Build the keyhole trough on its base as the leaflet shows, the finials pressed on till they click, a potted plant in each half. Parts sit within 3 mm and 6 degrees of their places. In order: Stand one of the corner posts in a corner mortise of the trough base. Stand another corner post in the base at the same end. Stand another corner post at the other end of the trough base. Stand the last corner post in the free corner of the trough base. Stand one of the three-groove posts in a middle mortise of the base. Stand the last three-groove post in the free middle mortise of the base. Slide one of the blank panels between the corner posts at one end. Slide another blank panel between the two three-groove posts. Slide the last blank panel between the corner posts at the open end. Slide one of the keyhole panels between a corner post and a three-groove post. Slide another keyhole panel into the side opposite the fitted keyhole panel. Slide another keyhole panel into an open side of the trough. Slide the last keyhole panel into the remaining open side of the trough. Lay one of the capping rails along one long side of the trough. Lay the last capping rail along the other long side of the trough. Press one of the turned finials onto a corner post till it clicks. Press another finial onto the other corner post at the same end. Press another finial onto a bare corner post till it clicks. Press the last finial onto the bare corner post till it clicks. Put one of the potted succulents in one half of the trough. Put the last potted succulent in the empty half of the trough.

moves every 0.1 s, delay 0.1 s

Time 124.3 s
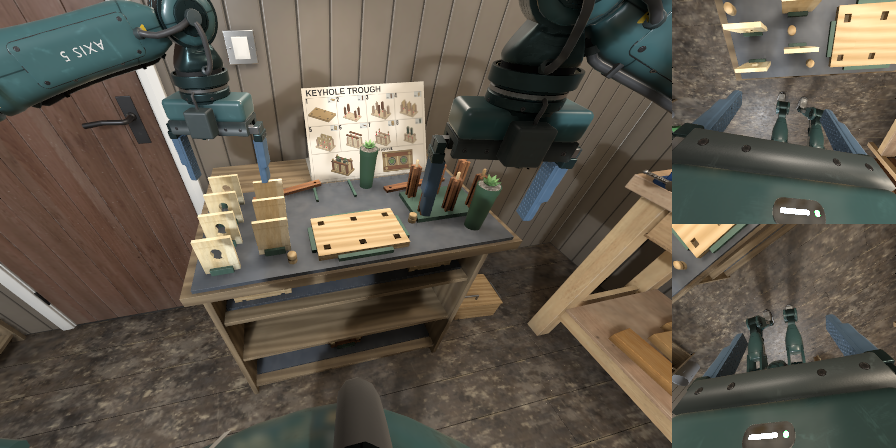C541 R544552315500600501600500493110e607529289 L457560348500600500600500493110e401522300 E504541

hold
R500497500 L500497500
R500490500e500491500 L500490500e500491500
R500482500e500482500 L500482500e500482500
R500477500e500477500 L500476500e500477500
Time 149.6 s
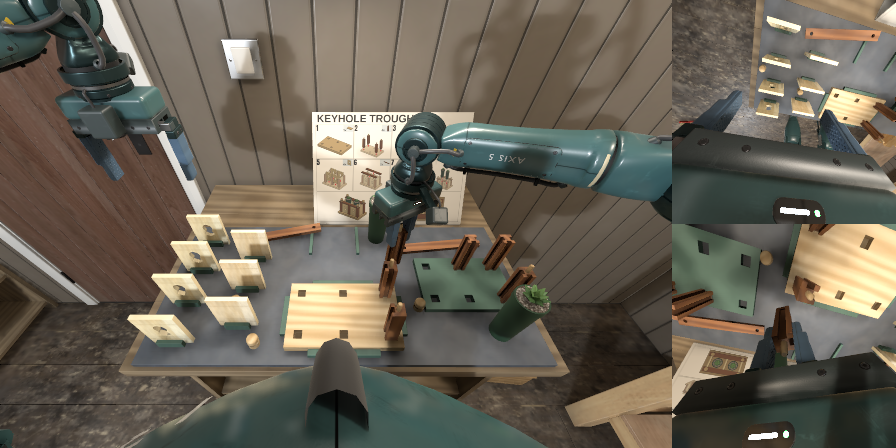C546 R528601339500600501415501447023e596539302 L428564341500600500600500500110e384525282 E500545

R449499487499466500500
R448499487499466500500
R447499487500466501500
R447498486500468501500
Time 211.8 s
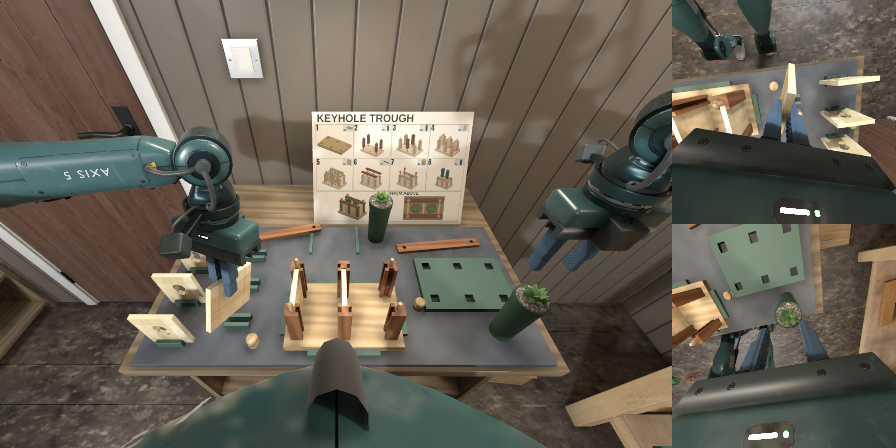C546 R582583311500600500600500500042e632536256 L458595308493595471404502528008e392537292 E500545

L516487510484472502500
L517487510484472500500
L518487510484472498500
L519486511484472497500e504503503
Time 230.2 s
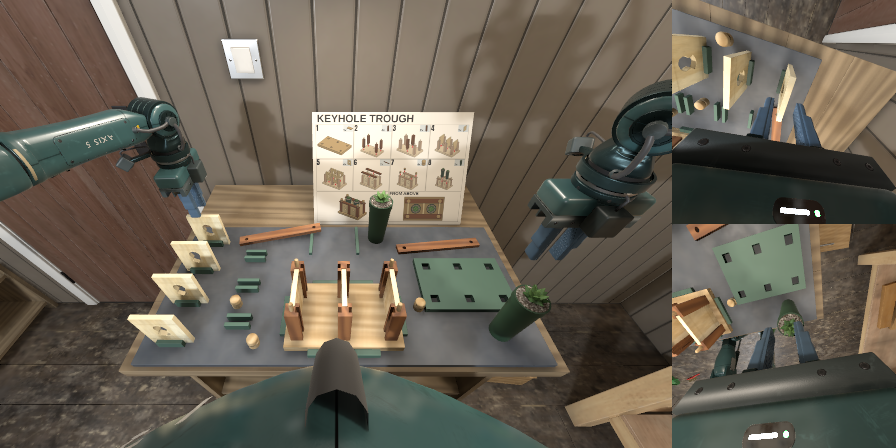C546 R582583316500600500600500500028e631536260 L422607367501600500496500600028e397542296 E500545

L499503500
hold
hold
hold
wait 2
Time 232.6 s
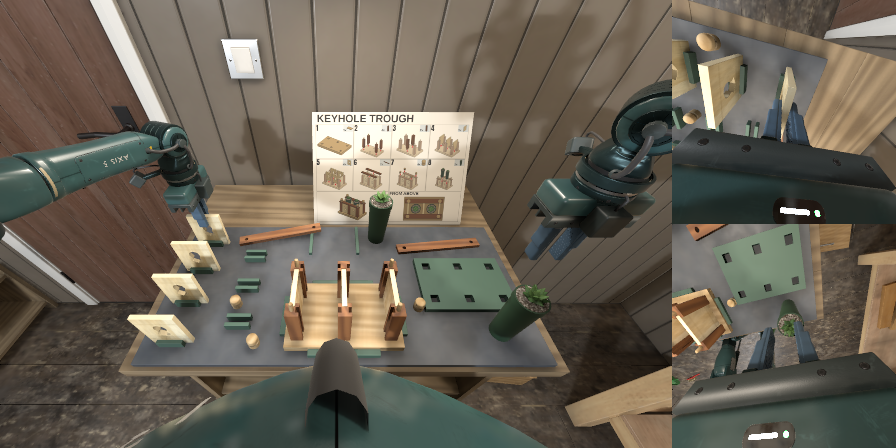C546 R582584316500600500600500500028e631536260 L422615367502600500500500600008e398546297 E500545

L519474489
L530476483
L537479479e497486499
L542479478
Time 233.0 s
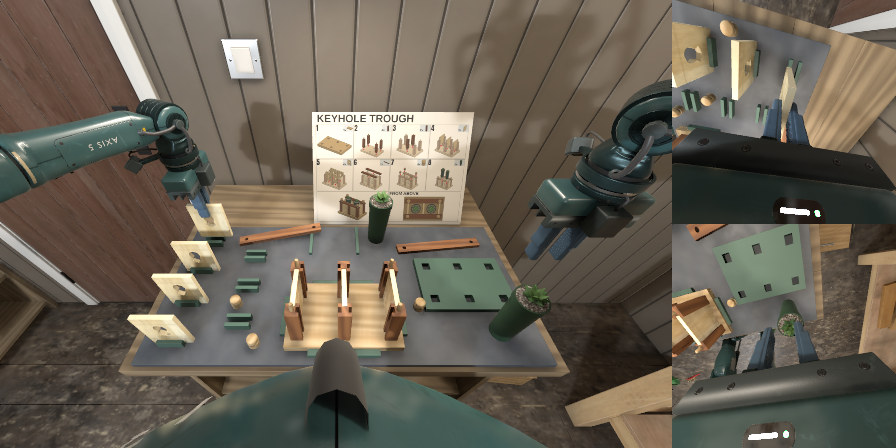C546 R582584316500600500600500500028e631536260 L429604363502600500499500600008e396541295 E500545

L543479477
L542480477
L542480477500500500500
L542480477
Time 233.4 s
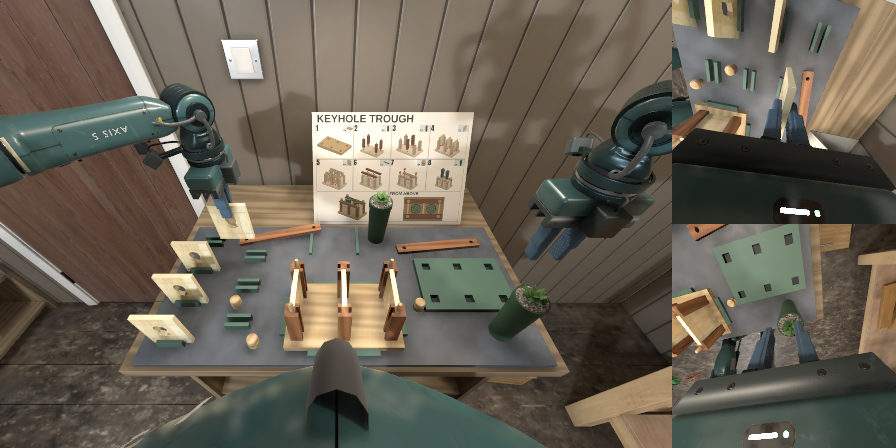C546 R582584316500600500600500500028e631536260 L447595353502600500500500600008e397536296 E500545

L543480476
L542480476
L542479477
L542480477e522487511
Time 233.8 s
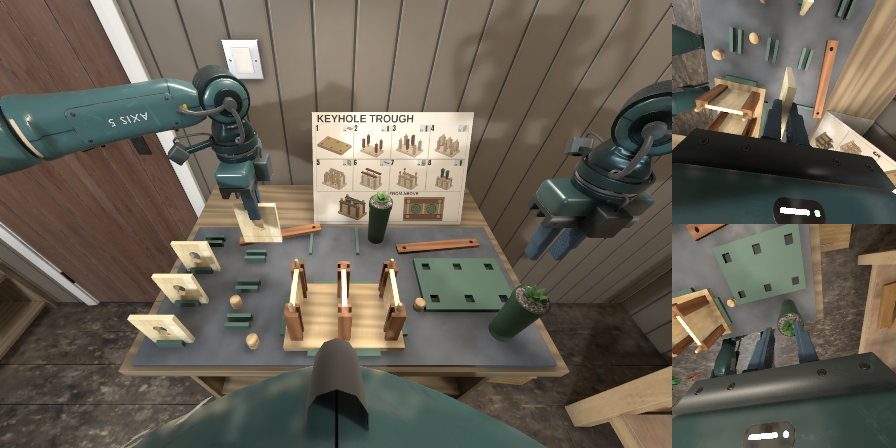C546 R582584316500600500600500500028e631536260 L466587342501600500499500600008e402532300 E500545

L542480477500500500500e523485510
L540481478
L537483480
L529491484
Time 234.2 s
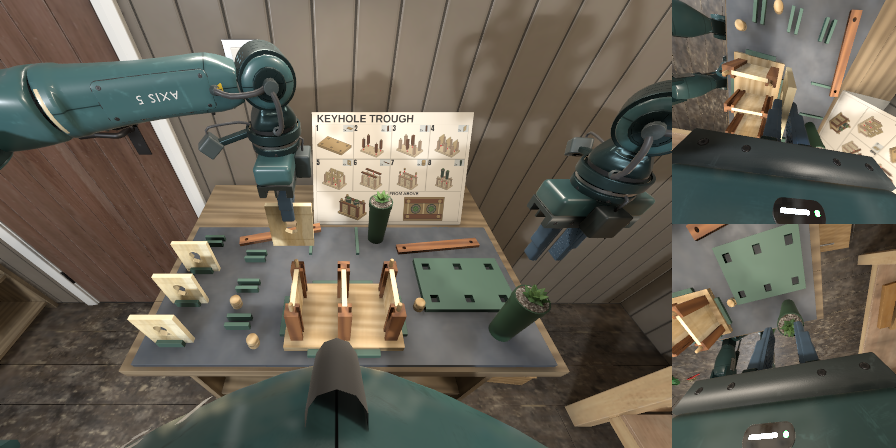C546 R582584316500600500600500500028e631536260 L484578332501600500499500600008e413526304 E500545

L522500488
L513510493
L505515497
L501511500
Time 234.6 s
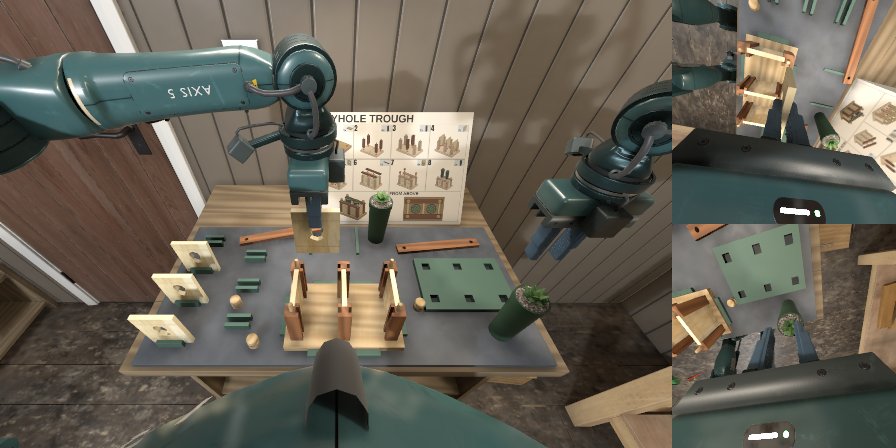C546 R582584316500600500600500500028e631536260 L493577327501600500499500600008e420525307 E500545

hold
hold
hold
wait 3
L500504499
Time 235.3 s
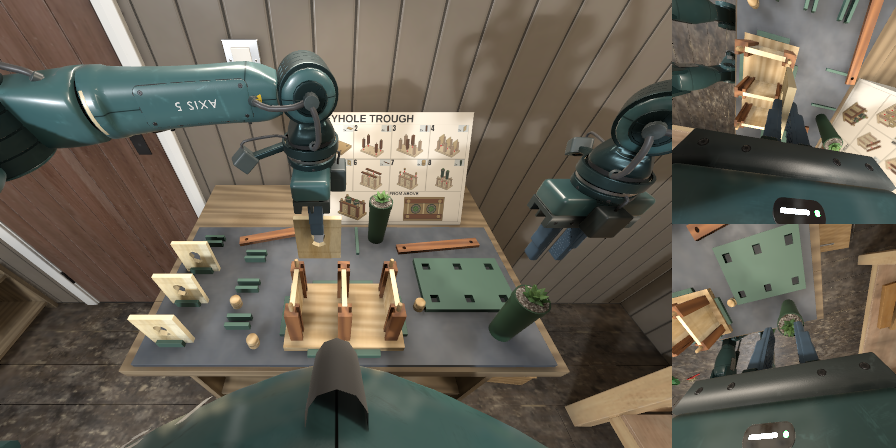C546 R582584316500600500600500500028e631536260 L494580327502600500499500600008e420527307 E500545

L500509499
L500512500
L500513500
L500512500
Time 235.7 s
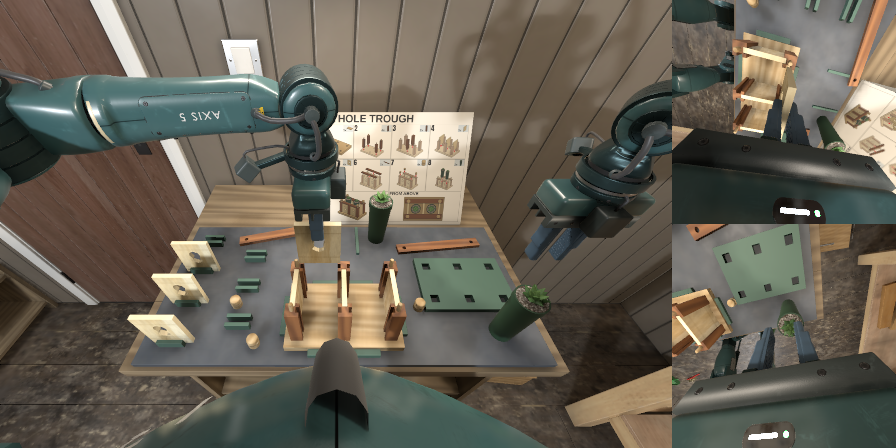C546 R582584316500600500600500500028e631536260 L494584327501600500499500600008e420528308 E500545

L500510500
L500508500
L500507500
L500504500
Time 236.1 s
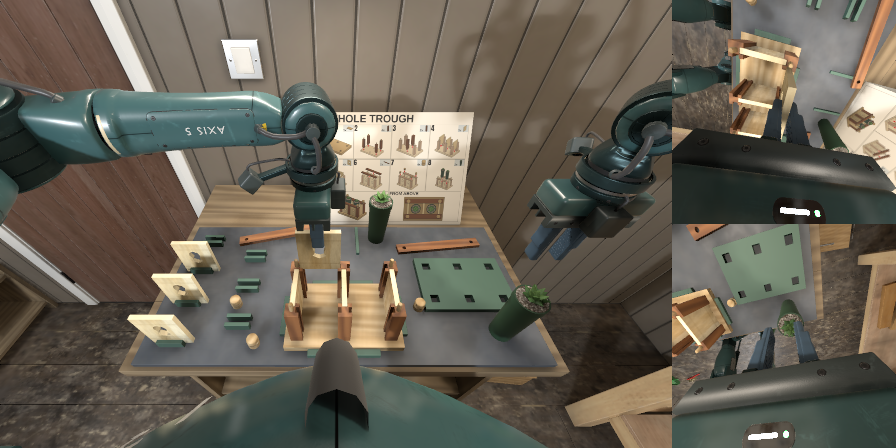C546 R582584316500600500600500500028e631536260 L494588327502600500499500600008e420531308 E500545

hold
hold
L500509500
L500519500
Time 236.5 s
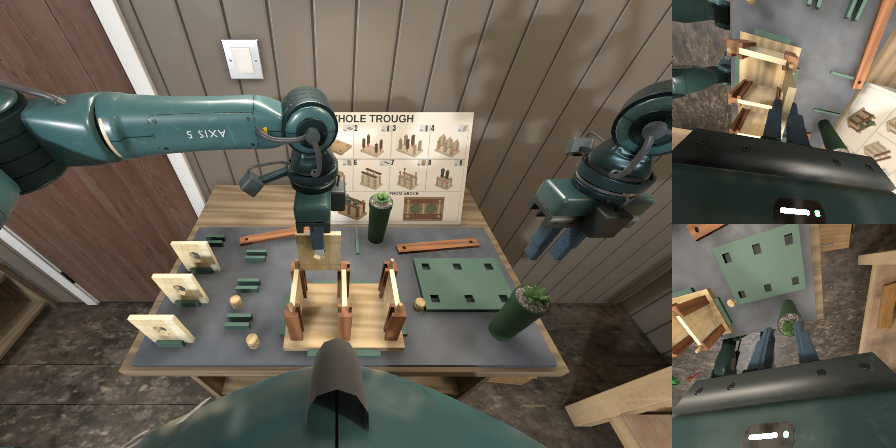C546 R582584316500600500600500500028e631536260 L494589327502600500499500600008e420531308 E500545

L501528500
L501533500
L500534500
L500531500
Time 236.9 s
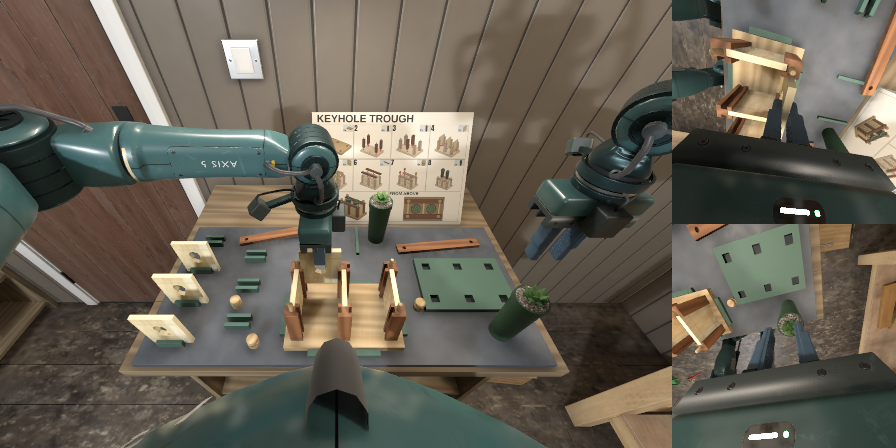C546 R582584316500600500600500500028e631536260 L494602327501600500499500600008e421537308 E500545

L500524500e501510500
L500517500e501506500
L500509500e500502500
L500505500501500500520
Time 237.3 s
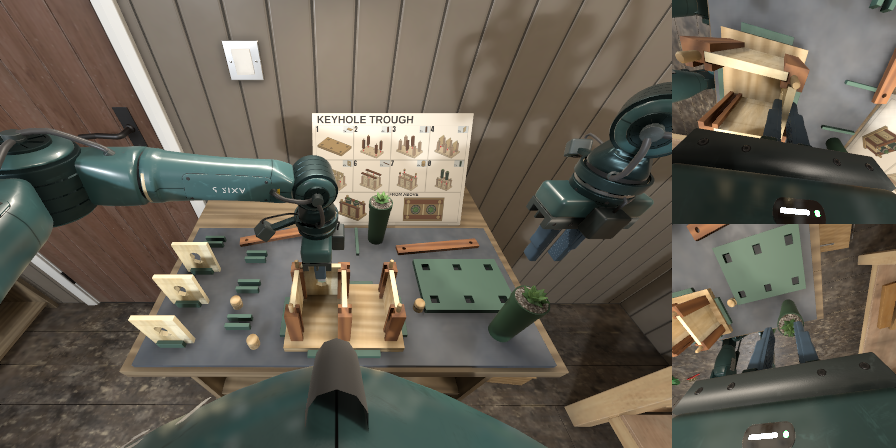C546 R582584316500600500600500500028e631536260 L494612327502600500499500600008e421543309 E500545

L500502500
L500500500500500500500
L500500500
hold
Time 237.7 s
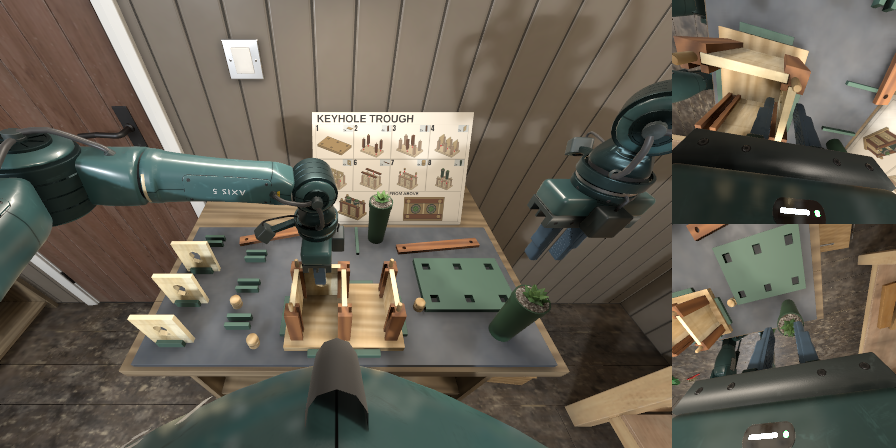C546 R582584316500600500600500500028e631536260 L494612327502600501499500600028e421542309 E500545

hold
L498485500
L495469499
L484462499
L471465499
